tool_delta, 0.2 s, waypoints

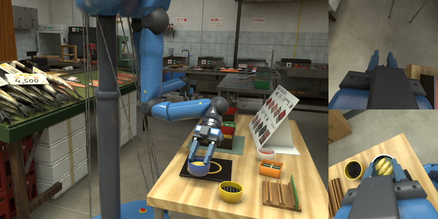R 134 423 930, -37 74 -56, -84 0 54, 50. L 186 445 2030, 22 69 69, 95 0 -30, 27. Base. Camera 1345, 1 25 97, 100 -2 0

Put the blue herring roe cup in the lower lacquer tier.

R476496471512500487502 B500500500
